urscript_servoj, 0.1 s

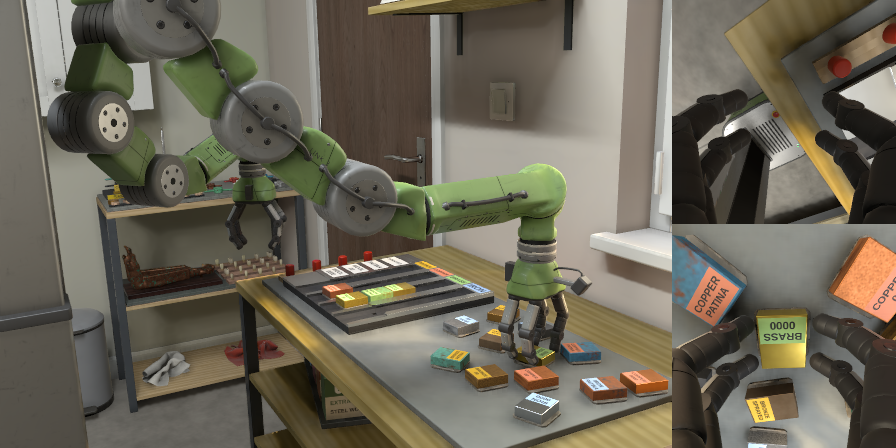R joints 3 36 1 54 144 112 -58, 614 -229 36, -1 0 -100, -95 -31 1, 45, tips 19 -31 146, 18 31 147, -18 30 147, -18 -31 146. L joints 36 -29 64 73 127 139 -122, 363 402 114, 0 0 -100, 84 -54 0, 58, tips 18 38 147, 18 -37 147, -18 -37 147, -18 36 147. Torso joints 781. Base. Camera -93 -1053 498, 40 89 -23, 91 -42 -4
servoj([0.0581, 0.6309, 0.0170, 0.9436, 2.5048, 1.9497, -1.0116]) # right
rq_move(163) # right
set_thumb([0.019, -0.031, 0.146]) # right
set_index([0.018, 0.031, 0.147]) # right
set_middle([-0.018, 0.030, 0.147]) # right
set_ring([-0.018, -0.031, 0.146]) # right
servoj([0.6293, -0.5033, 1.1232, 1.2719, 2.2161, 2.4212, -2.1245]) # left
rq_move(137) # left
set_thumb([0.018, 0.038, 0.147]) # left
set_index([0.018, -0.037, 0.147]) # left
set_middle([-0.018, -0.037, 0.147]) # left
set_ring([-0.018, 0.036, 0.147]) # left
set_torso([0.781])
set_base([0.000, 0.000, 0.0000])

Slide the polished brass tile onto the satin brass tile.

servoj([0.0578, 0.6326, 0.0124, 0.9398, 2.5118, 1.9354, -1.0032]) # right
rq_move(179) # right
set_thumb([0.019, -0.027, 0.146]) # right
set_index([0.018, 0.026, 0.147]) # right
set_middle([-0.018, 0.025, 0.147]) # right
set_ring([-0.018, -0.026, 0.146]) # right
set_thumb([0.018, 0.037, 0.147]) # left
set_ring([-0.018, 0.037, 0.147]) # left
set_base([0.000, 0.000, -0.0001])
